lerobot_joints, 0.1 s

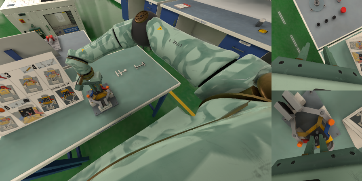R joints 101 2 -117 72 -98 79 -112, 508 1 79, 0 -1 -100, 42 91 -1, 16. L joints 106 119 -89 126 -144 103 26, 279 596 231, 29 36 -89, 79 -61 1, 44. Torso joints 355. Base. Camera 120 -37 529, 47 -29 -83, -52 -85 0
{"right_j1.pos": 101.0, "right_j2.pos": 2.2, "right_j3.pos": -117.3, "right_j4.pos": 71.8, "right_j5.pos": -98.4, "right_j6.pos": 78.6, "right_j7.pos": -112.0, "right_grip.pos": 14, "left_j1.pos": 105.5, "left_j2.pos": 118.9, "left_j3.pos": -89.0, "left_j4.pos": 126.1, "left_j5.pos": -143.6, "left_j6.pos": 103.3, "left_j7.pos": 26.2, "left_grip.pos": 40, "t1.pos": 354.6, "forward.pos": 0.0, "left.pos": 0.0, "turn_left.pos": 0.0}

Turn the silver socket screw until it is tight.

{"right_j1.pos": 101.2, "right_j2.pos": 1.6, "right_j3.pos": -118.1, "right_j4.pos": 71.1, "right_j5.pos": -97.6, "right_j6.pos": 78.6, "right_j7.pos": -128.9, "right_grip.pos": 0, "left_j1.pos": 105.5, "left_j2.pos": 118.9, "left_j3.pos": -89.0, "left_j4.pos": 126.0, "left_j5.pos": -143.6, "left_j6.pos": 103.2, "left_j7.pos": 26.2, "left_grip.pos": 40, "t1.pos": 354.6, "forward.pos": -0.1, "left.pos": 0.0, "turn_left.pos": 0.0}
